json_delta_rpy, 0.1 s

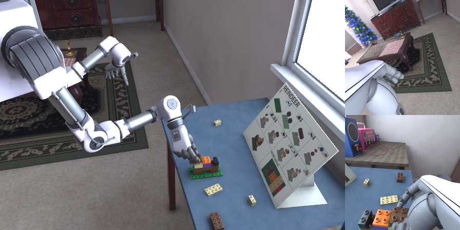R 464 -389 831, 38 -34 -86, -67 -74 0, 16, tips 14 23 124, 22 62 125, 5 45 63, -12 42 56, -28 40 51. L 520 273 865, 12 1 -99, 4 -100 0, 96, tips 15 12 123, 26 -105 124, 5 -106 125, -16 -106 122, -40 -102 103. Base. Camera -128 -1023 1664, 49 64 -59, 79 -62 -2

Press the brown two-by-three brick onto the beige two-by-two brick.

{"right": {"position": {"x": 0.6, "y": 0.0, "z": -0.2}, "rotation": {"roll": -1.0, "pitch": 0.2, "yaw": 0.1}, "grip": 0.01}}
